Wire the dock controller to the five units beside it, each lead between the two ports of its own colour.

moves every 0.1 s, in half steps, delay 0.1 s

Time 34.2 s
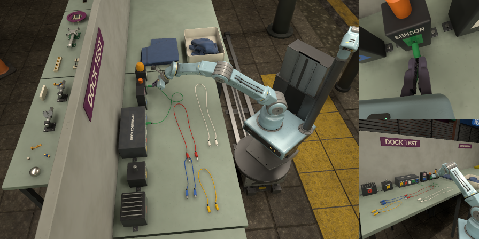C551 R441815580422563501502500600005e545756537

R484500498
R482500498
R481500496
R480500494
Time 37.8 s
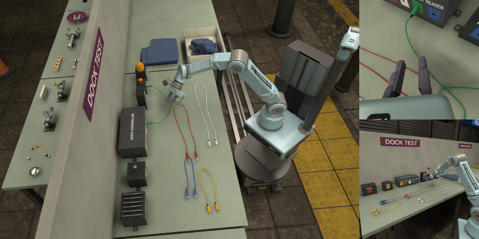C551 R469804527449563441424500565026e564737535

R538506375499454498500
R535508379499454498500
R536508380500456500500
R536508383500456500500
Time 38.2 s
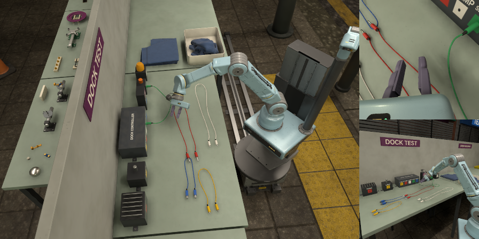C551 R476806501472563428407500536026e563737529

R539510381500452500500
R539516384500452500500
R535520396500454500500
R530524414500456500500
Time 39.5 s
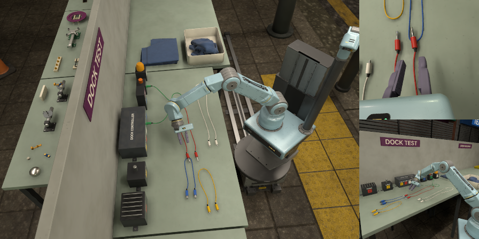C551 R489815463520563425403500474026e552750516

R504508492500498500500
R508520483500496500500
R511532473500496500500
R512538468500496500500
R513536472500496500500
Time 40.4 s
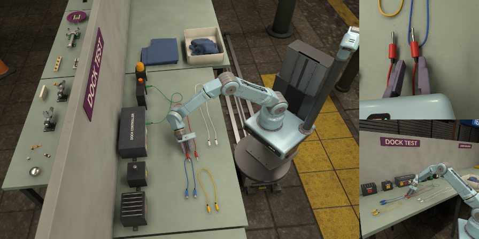C551 R493825455523563426405500470026e549754511

hold
R501500502500500500474
hold
R500500500
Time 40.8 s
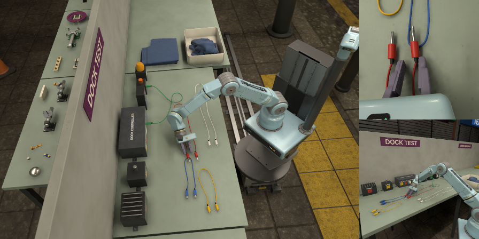C551 R493826455523563426405500470026e549754511

hold
hold
hold
hold
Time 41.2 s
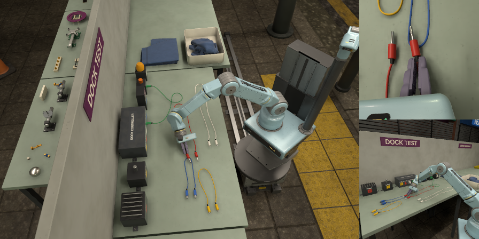C551 R493826455523563426405500470005e549754511

hold
R497478499500510500500
R496454501500522500500
R493438504500532500500
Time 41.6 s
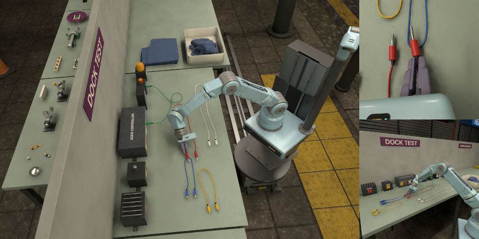C551 R493823455519563425403500475005e550753511

R486436507502542499500
R480442513502550499500
R478456517500552500500
R474472522500554500500
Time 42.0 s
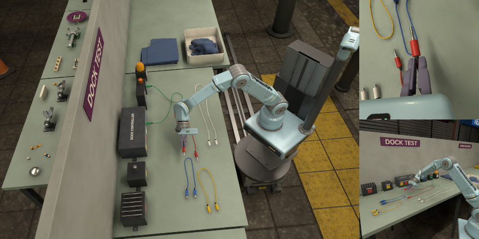C551 R490810457494563423400500508005e561742511

R473484525500556500500
R470492527500556500500
R471496529503554501500
R471500529503554501500
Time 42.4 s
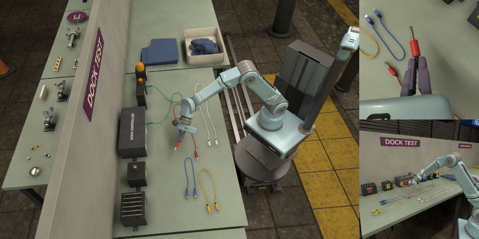C551 R483807462463563431412501547005e570735510

R473500528500554500500
R474502529500554500500
R475504528503554501500
R474506529503556501500
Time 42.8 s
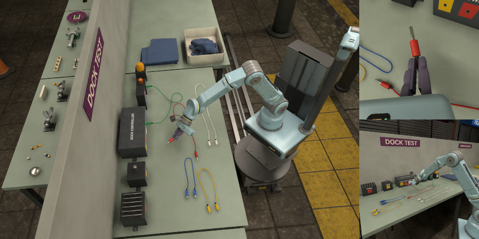C551 R477807469439563452438501579005e576732506

R475506528500552500500
R480506520500540500500
R485504510501526502500e495504496
R488504508500518500500e481502526
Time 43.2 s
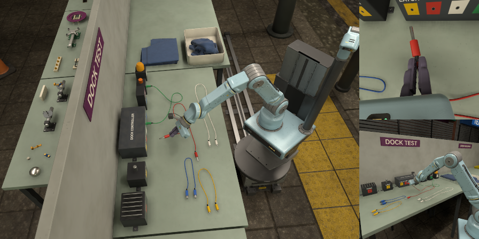C551 R473808474426563475468500595005e578733500

R488502510500518500500e476500544
R488500510500518500500e481502529
R486502507500520500500e486508504
R471510507502528499500e477520487
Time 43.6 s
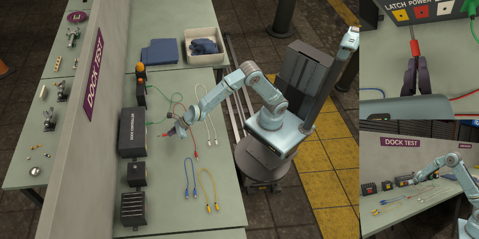C551 R470808476424563485482500598005e574733506

R457512507502534499500
R453512502500526500500
R458506499500514500500
R471502500
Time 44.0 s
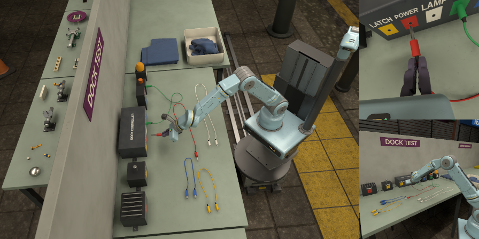C551 R461810477423563501502500600005e567739503

R487500499
hold
hold
R500500500
hold
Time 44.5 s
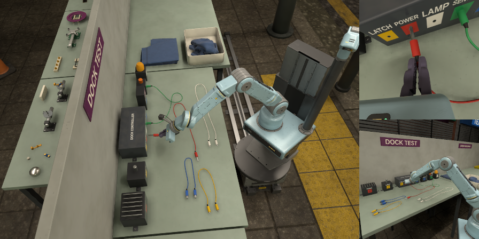C551 R458811477423563502503500600005e564741503

hold
R497506499
R497510499500498500500
R496510498
R497510499500498500500
R494512499500498500500
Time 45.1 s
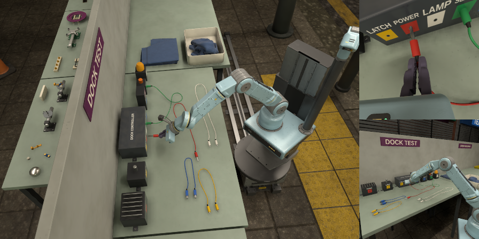C551 R458812476423563501502500600005e563742503

R496512501500498500500
R496510498500498500500
R496510498500498500500
R494508499500498500500
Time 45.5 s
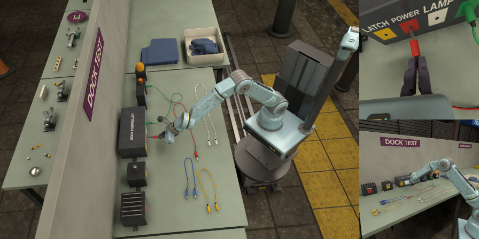C551 R457815476423563500500500600005e562743502

R492504498
R490502499
R490500499
R488500500
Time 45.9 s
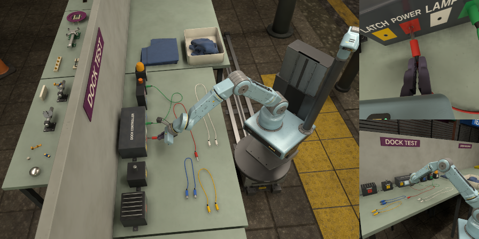C551 R455816476423563500499500600005e561745502

R486500500
R481500500
R477500501
R472500501
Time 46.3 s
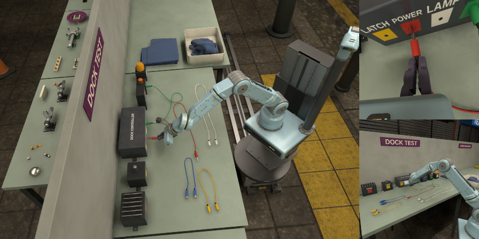C551 R455816475423564500499500600005e560745503

R469502504499500503500
R466502506
R462500508
R496504501500500500500
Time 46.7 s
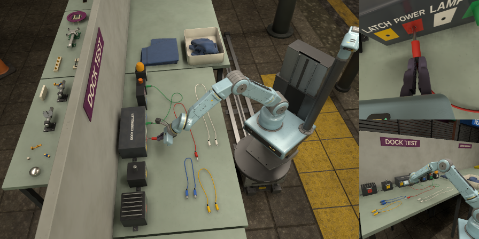C551 R455816475424565499498500600005e559746505

hold
hold
hold
hold
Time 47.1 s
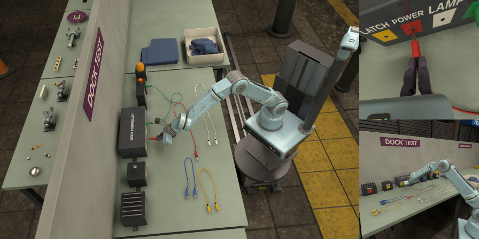C551 R454817475424565499499500600005e558746505

hold
R503498501
R504498499
hold
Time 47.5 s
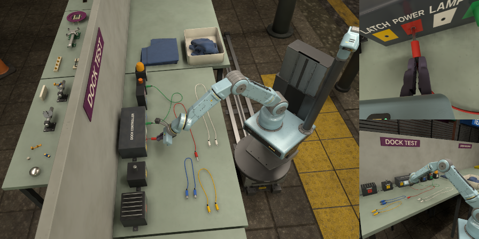C551 R454816475424565499499500600005e559746504

hold
hold
R504500502
R505500504501498502500
R503500505499494503500
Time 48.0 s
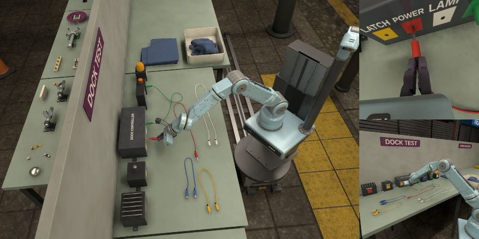C551 R455816475424565499498500600005e559745504

R502500506499492503500
R499500506499492503500
R498500501
hold
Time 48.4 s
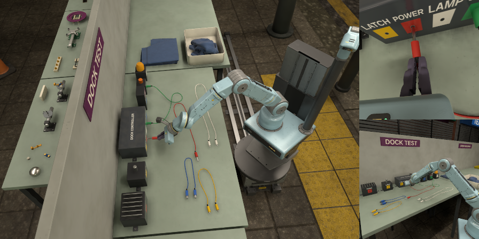C551 R455816476423564495493500600005e560744504

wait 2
R497500499
R496500501
R496500501
R496500501
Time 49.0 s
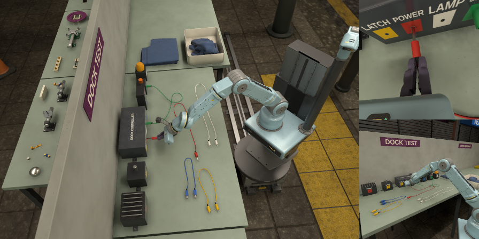C551 R455816476423564494493500600005e560745505

R494500499
R494500499
R496500501
R496500501
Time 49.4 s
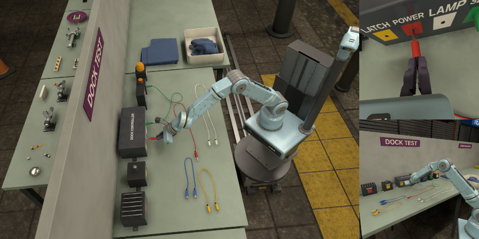C551 R454816476423564494493500600005e559745505

R494500499
hold
R496498501
R496498501
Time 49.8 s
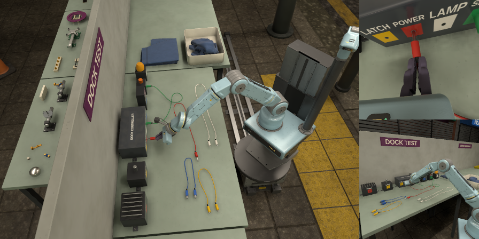C551 R453816476423564494493500600005e558746506

R496500501
R494500499
hold
hold
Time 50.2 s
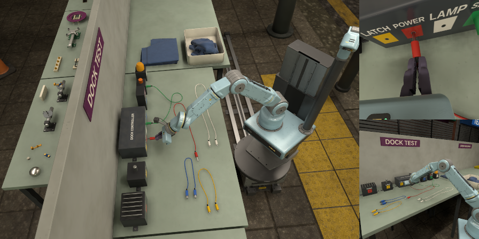C551 R452816476423564494493500600005e558746506

hold
hold
R494502499
hold
R496500498
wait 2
R494500499
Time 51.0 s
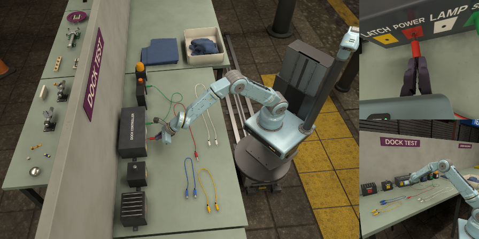C551 R452816476423564495493500600005e557747506

hold
R492500498
hold
R491500501
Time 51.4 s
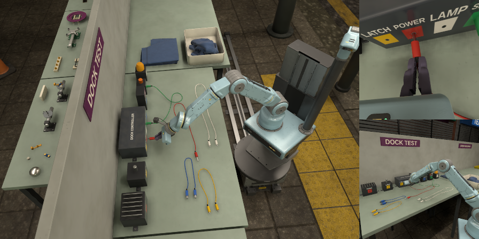C551 R452816476423564494493500600005e557747507

R494500502500500500500
R493500500
R493502500502500499500
hold
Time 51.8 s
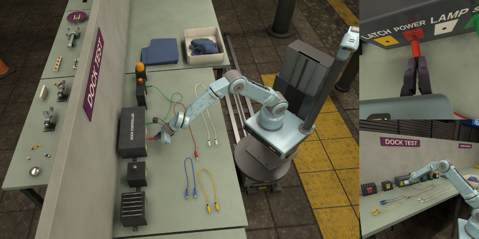C551 R451816476423564494493500600005e556747507

R496502501
R493502500
hold
R493502500
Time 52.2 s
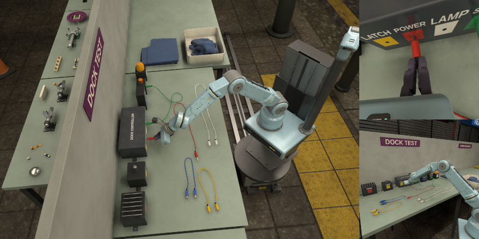C551 R450816476424564495493500600005e556748508

R492500498500500500500
R490502499
R490502499500500500500
hold
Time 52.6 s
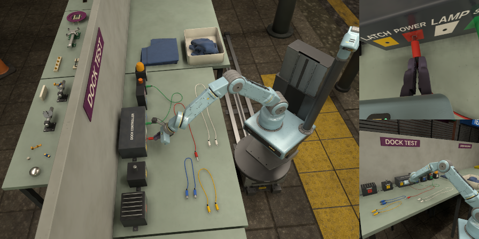C551 R450816476424565495493499600005e555748508

R491502501500500500500
hold
R491502501500502500500
R493502500
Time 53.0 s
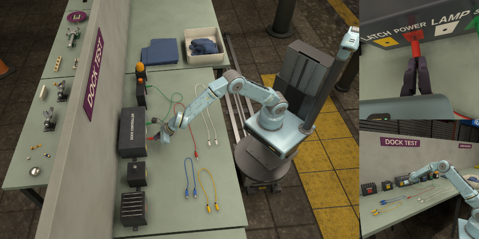C551 R450816476425565495493499600005e555748509

R494502502500500500500
hold
hold
R496502501
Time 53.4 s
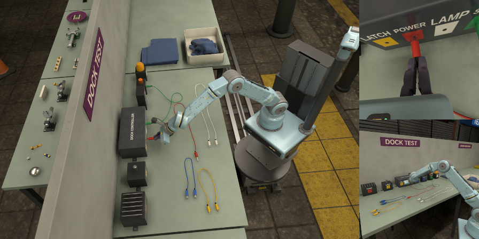C551 R450816476425566495493499600005e555748509

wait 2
R493502500
hold
R500500500
hold
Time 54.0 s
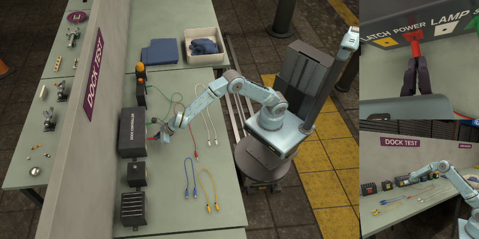C551 R450816476425566495493499600005e555748509

hold
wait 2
R497500499
hold
R493500500
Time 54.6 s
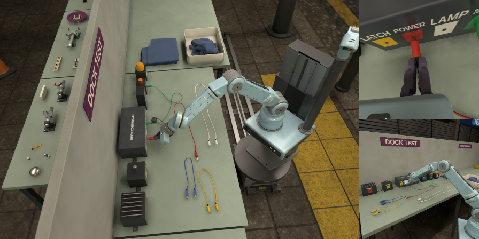C551 R450816476425566495493499600005e555748509

R490500499
R484502498
R480502499
R478502500
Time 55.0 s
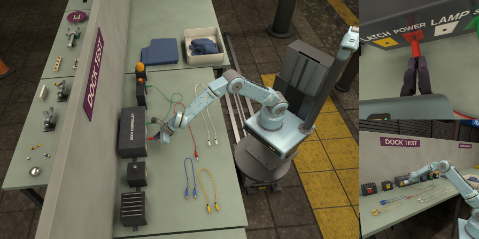C551 R450816476425566496494499600005e554749509

R474500500
R473502499
R476502499
R477500501
